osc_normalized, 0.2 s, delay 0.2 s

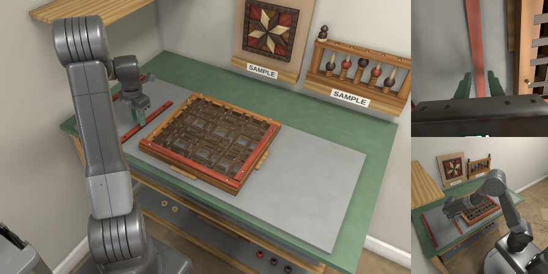R 479 314 871, 0 0 -100, -7 -100 0, 32. Base. Camera -165 -384 1661, 61 39 -69, 53 -85 -1

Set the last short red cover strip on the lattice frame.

[0.004, -0.003, -0.009, 0.000, 0.000, 0.000, 0.42, 0.000, 0.000, 0.000]
